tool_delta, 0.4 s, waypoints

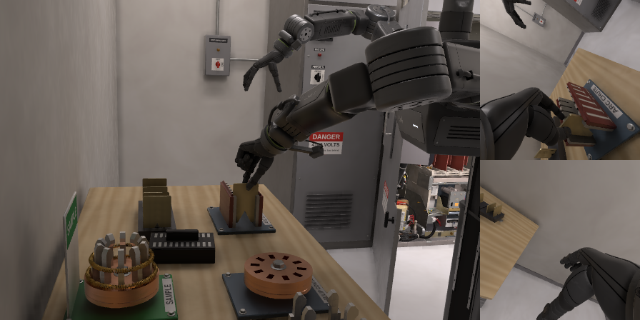R 73 90 1372, 0 100 0, -100 0 6, 81, tips 13 -10 103, 18 89 104, 3 90 105, -11 90 102, -24 88 86. L 28 265 943, -38 92 -1, 30 12 -95, 7, tips 12 -25 104, 13 -53 105, 6 -37 57, -9 -34 51, -18 -34 46. Base. Camera 1220, 1 22 97, 100 -4 0

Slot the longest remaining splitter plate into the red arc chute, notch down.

R500500500 L440501498499500500499t500500500i499501500m500500503r500500504l501501504 B500500500
